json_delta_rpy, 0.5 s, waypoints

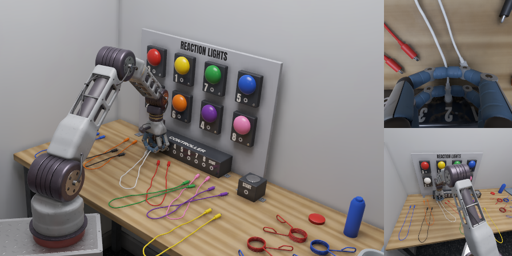R 827 -382 22, 1 -1 -100, 80 61 0, 0, tips 18 -5 129, 18 4 129, -18 10 128, -18 -11 128. Base. Camera -925 -73 893, 89 -24 -39, -23 -97 8

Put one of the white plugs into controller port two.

{"arm": {"position": {"x": 0.0, "y": -0.9, "z": -1.1}, "rotation": {"roll": 0.3, "pitch": 0.2, "yaw": 0.1}, "thumb": {"thumb_x": 0.0, "thumb_y": 12.0, "thumb_z": -9.0}, "index": {"index_x": 0.0, "index_y": -19.0, "index_z": -15.0}, "middle": {"middle_x": 0.0, "middle_y": -20.9, "middle_z": -13.9}, "ring": {"ring_x": 0.0, "ring_y": 22.1, "ring_z": -14.0}}, "base": {"forward": 0.2, "left": -0.3, "turn_left": 0.0}}
